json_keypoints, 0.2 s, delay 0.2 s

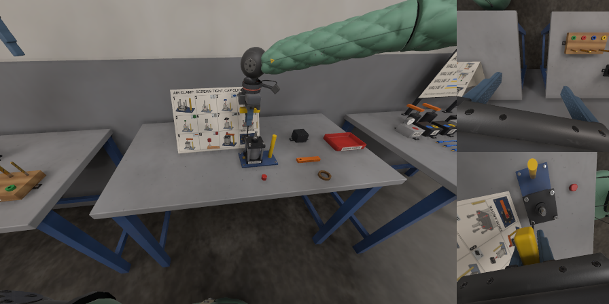R 708 -11 195, 0 0 -100, -98 -21 0, 17. L 546 656 448, 0 0 -100, 0 100 0, 110. Base. Camera 143 13 503, 76 8 -65, 10 -99 0
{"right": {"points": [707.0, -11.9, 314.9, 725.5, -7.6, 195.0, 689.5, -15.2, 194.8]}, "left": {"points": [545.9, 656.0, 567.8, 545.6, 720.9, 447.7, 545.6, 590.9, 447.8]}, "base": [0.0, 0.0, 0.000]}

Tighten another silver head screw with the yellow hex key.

{"right": {"points": [707.0, -11.7, 321.6, 716.1, -6.2, 201.6, 698.7, -17.6, 201.6]}, "left": {"points": [546.1, 656.0, 567.6, 546.0, 720.9, 447.5, 546.0, 590.9, 447.6]}}
